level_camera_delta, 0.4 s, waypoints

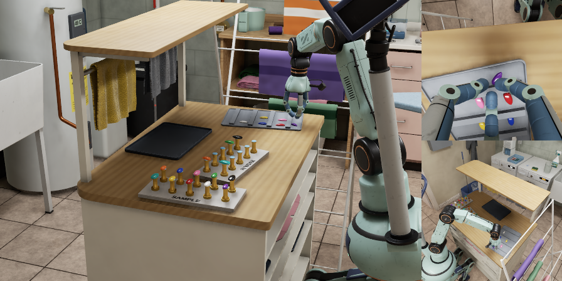R 322 703 2111, 0 100 0, -80 0 -60, 11, tips 0 -14 147, 12 7 147, -12 6 146. Base. Camera 1600, 0 36 93, 100 0 0

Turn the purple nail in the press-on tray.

R499518499500501500499i500500500m501500500
